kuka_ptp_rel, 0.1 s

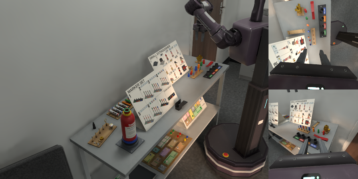R joints 76 98 -122 125 2 27 -130, 383 -205 162, 47 81 -35, 87 -50 0, 34. L joints 140 29 -124 110 -69 38 90, 443 130 329, 0 0 -100, -97 -25 0, 44. Torso joints 724. Base. Camera -1045 1362 1084, 78 -32 -54, -42 -90 -7

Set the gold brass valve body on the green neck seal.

R: PTP_REL {A1 0.00, A2 0.03, A3 0.02, A4 0.21, A5 -0.06, A6 -0.22, A7 -0.07}
L: PTP_REL {A1 0.09, A2 0.27, A3 -0.07, A4 0.18, A5 -0.01, A6 -0.06, A7 -0.09}
SET_base({forward 9.3, left -20.7, turn_left -0.71})
